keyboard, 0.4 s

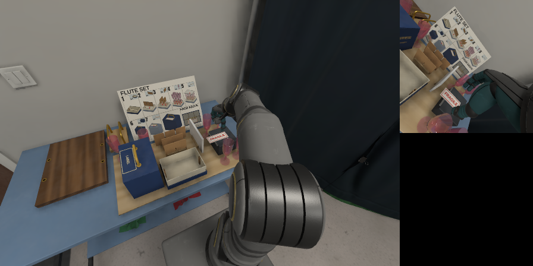R 75 433 483, 5 100 4, -42 -2 91, 49, tips 13 8 105, 18 69 106, 3 70 105. Base. Camera 1512, 0 71 71, 100 0 0

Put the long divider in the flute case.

> a73 f44 w43 i2 l3 x12 thumb 0 3 0 index 0 -2 0 middle 0 -2 0
